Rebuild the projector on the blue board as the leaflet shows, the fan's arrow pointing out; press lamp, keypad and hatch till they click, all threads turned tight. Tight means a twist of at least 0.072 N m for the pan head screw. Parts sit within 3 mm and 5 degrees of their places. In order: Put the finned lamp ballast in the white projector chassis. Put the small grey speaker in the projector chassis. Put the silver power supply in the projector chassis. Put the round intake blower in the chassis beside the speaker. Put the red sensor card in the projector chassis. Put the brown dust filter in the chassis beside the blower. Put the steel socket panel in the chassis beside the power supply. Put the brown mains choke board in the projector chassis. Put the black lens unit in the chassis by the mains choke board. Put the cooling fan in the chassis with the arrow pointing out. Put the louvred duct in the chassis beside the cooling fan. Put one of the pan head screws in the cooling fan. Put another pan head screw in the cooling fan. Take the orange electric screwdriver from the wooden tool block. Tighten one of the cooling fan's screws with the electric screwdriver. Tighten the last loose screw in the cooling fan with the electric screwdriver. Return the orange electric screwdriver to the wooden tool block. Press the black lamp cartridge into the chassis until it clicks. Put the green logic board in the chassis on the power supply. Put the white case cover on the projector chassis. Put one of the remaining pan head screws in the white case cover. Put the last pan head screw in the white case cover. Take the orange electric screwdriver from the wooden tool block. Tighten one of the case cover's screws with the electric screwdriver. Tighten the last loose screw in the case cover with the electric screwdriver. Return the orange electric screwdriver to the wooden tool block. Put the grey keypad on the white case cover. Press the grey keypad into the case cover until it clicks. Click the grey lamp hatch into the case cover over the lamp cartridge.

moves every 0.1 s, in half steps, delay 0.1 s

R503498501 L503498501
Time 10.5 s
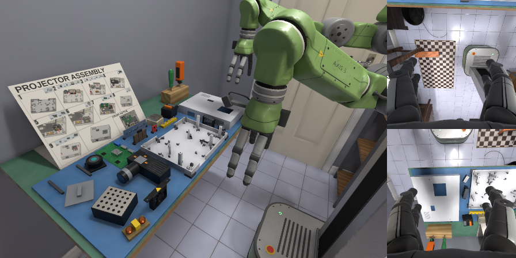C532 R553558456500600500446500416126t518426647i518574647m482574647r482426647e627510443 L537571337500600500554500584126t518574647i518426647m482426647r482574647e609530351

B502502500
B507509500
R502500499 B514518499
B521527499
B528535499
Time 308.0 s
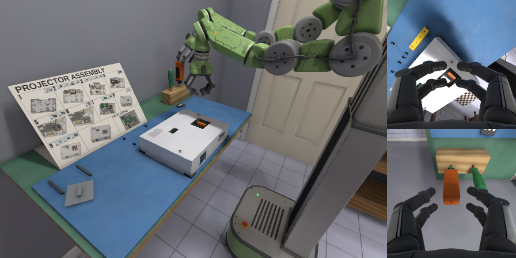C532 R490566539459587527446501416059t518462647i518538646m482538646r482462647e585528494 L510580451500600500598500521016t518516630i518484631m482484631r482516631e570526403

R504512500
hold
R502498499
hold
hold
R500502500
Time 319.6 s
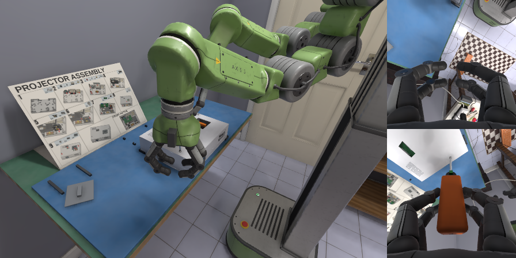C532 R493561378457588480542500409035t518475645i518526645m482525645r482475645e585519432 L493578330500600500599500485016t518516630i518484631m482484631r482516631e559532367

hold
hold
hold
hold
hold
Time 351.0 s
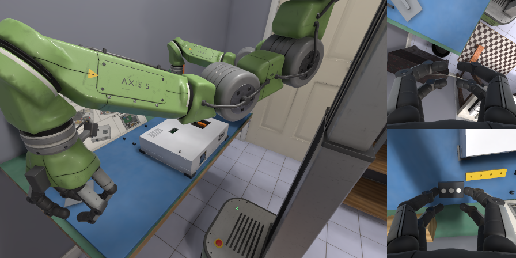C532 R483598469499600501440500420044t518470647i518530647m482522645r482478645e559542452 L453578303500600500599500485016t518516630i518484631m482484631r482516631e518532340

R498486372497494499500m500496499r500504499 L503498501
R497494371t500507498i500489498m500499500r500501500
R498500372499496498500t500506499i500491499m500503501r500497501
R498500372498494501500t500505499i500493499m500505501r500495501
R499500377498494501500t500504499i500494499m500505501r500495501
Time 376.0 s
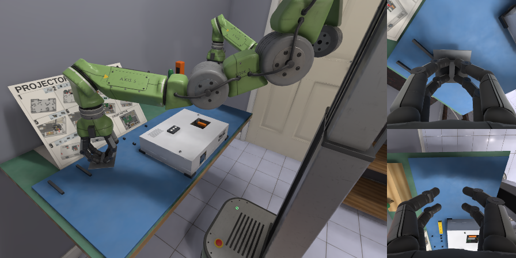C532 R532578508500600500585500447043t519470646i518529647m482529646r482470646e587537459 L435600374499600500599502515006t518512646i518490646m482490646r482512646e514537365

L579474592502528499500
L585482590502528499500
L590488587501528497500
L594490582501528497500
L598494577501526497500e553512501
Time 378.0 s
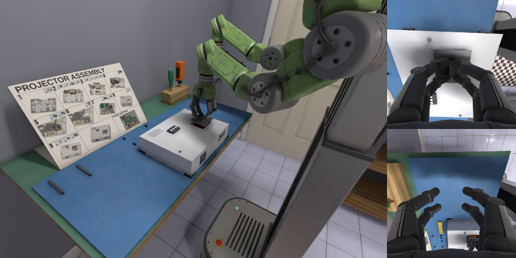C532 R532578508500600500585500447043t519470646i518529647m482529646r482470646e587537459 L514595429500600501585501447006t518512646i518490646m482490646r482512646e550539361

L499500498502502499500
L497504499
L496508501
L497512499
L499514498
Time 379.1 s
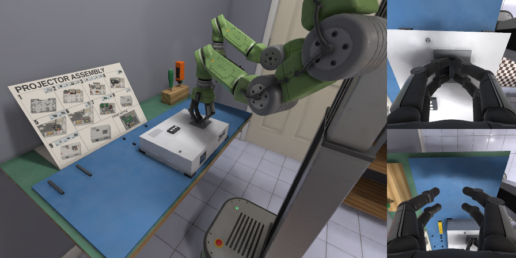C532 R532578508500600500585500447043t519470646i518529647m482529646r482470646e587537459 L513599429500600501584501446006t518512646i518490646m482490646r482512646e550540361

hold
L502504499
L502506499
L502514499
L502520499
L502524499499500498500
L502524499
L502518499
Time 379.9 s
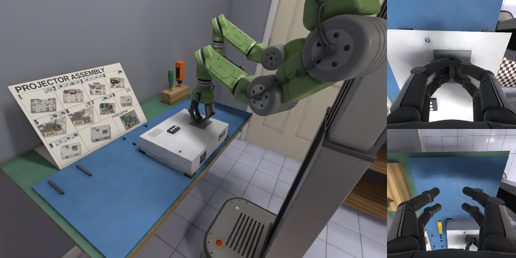C532 R532578508500600500585500447043t519470646i518529647m482529646r482470646e586537459 L513600429500600502584501446006t518512646i518490646m482490645r482512645e550541362

L502510499
L502502499
L502494499
L502492499
L502492499
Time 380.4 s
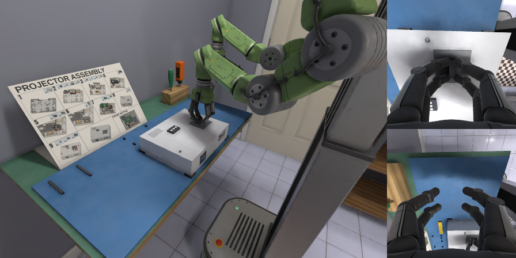C532 R531578509500600500585500447043t519470646i518529647m482529646r482470646e586537459 L513599429501600501584499446006t518512646i518490646m482490646r482512646e550540361

hold
L502492499
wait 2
Lt500493497i500510496m500510496r500491496
Lt500499500i500500501m500501500r500499500
Lt500501500i500499500m500499500r500501500
Lt500501500i500499500m500499500r500501500
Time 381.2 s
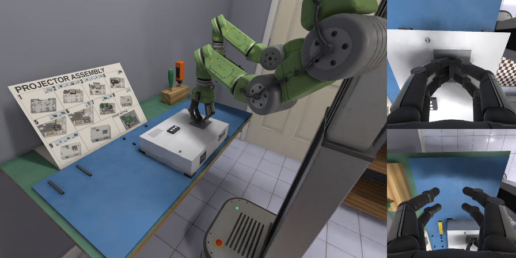C532 R532578508500600500585500447043t519470646i518529647m482529646r482470646e587537459 L513599429501600501584500446009t518513647i518488647m482488647r482513646e550540361

Lt500502499i500498499m500498499r500502499
Lt500503500i500496500m500496500r500503500
Lt500506500i500491500m500492500r500507500
Lt500505500r500505501
Lt500504500m500495501r500504501
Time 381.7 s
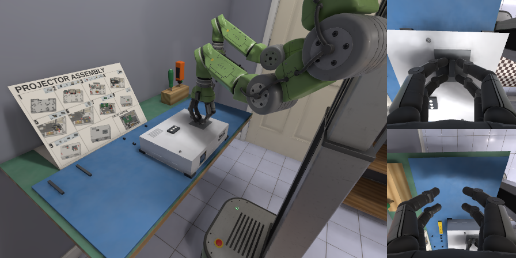C532 R532578508500600500585500447043t519470646i518529647m482529646r482470646e587537459 L513598429501600501584500446020t518518646i518483647m482483646r482518646e550540361

hold
L502496499m500498500r500501500
L502490499
L502476499
L502456496
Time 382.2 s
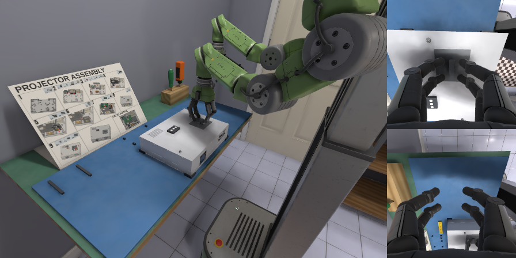C532 R532578508500600500585500447043t519470646i518529647m482529646r482470646e587537459 L513597429501600501584500446026t518521646i518479647m482479646r482521647e550539361

L502450496
L501460497
L502474499
hold
hold
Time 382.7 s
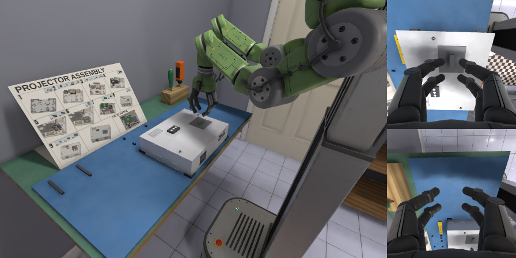C532 R532578508500600500585500447043t519470646i518529647m482529646r482470646e587537459 L513587429500600501584500446026t518521646i518479647m482479646r482521647e550535362

hold
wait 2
L501498497
L499498496
hold
L501500497
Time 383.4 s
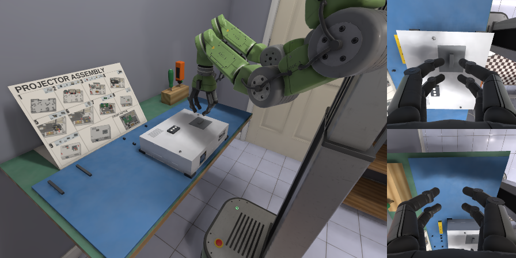C532 R532578508500600500585500447043t519470646i518529647m482529646r482470646e587537459 L513587429501600501584500446026t518521646i518479647m482479646r482521647e550535362

hold
hold
L486498493t500506500i500494500m500494500r500506500e496508505
L465496487t500511500i500489500m500489500r500512500
L433494477t500516500i500484500m500484500r500516500
L405492468t500516500i500483500m500483500r500517500
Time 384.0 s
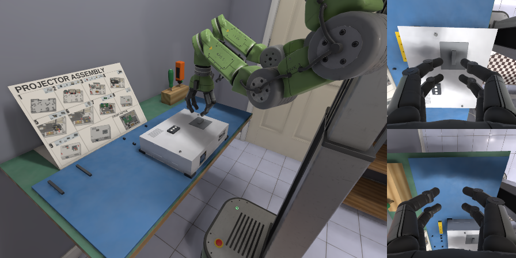C532 R532578508500600500585500447043t519470646i518529647m482529646r482470646e586537459 L508587427501600501584500446041t518529647i518472647m482472646r482528647e548537363

L390492459t500511500
L387492452
L392490444
L395488437
L399488430e451502508
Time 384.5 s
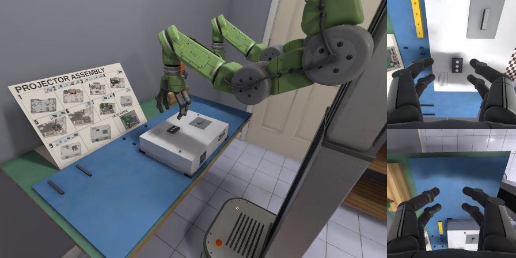C532 R532578508500600500585500447043t519470646i518529647m482529646r482470646e587537459 L478585415502600501584499446069t518542647i518457647m482457646r482542647e537536369

Re498500501 L405488421e450504504
L413488411
L421488404
L433490398498500504500
L444488391
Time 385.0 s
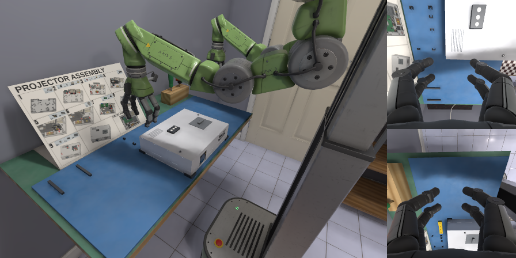C532 R532578508500600500585500447043t519470646i518529647m482529646r482470646e587537459 L455582392502600502584500446069t518543647i518457647m482457646r482542647e525535367

L456488385
L466488381
L476490379
L484490377
L495490375
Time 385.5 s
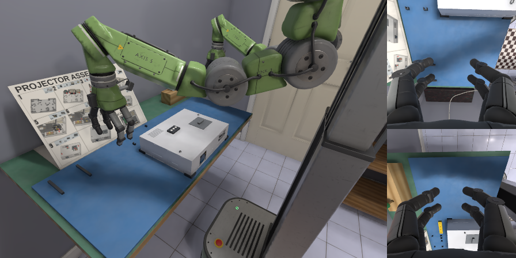C532 R532578508500600500585500447043t519470646i518529647m482529646r482470646e587537459 L444579361500600501584500446069t518543647i518457647m482457646r482542647e519534359

L503490376
L511490381
L513490391
L510492417
L508496447
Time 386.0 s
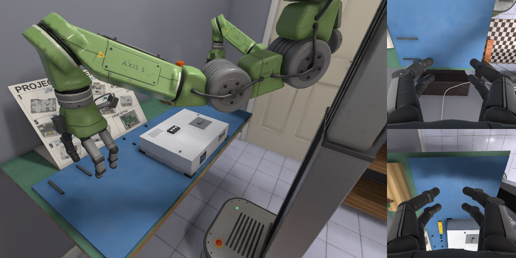C532 R532578508500600500585500447043t519470646i518529647m482529646r482470646e587537459 L445577329500600502584501446069t518543647i518457647m482457646r482542647e517533349

L505498475
hold
hold
hold
hold
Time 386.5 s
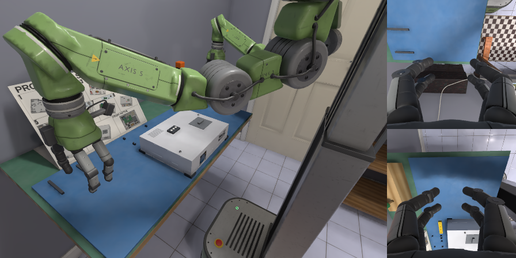C532 R531578508500600500585500447043t519470646i518529647m482529646r482470646e586537459 L446577325500600501584500446069t518543647i518457647m482457646r482542647e517533348

hold
L503498501
hold
hold
hold
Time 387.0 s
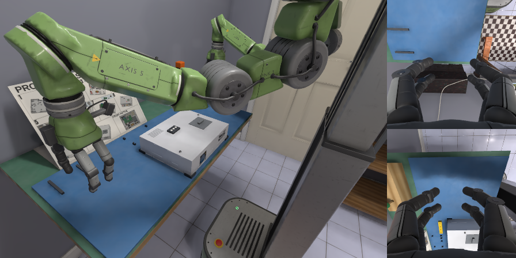C532 R531578508500600500585500447043t519470646i518529647m482529646r482470646e587537459 L446577325500600501584500446069t518543647i518457647m482457646r482542647e517533348

hold
L503498501
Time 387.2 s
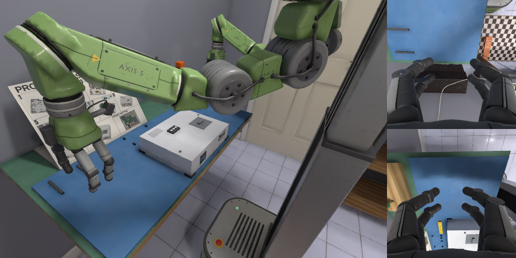C532 R531578508500600500585500447043t519470646i518529647m482529646r482470646e587537459 L446577325500600501584500446069t518543647i518457647m482457646r482542647e517533348

hold
hold
L503498501
done
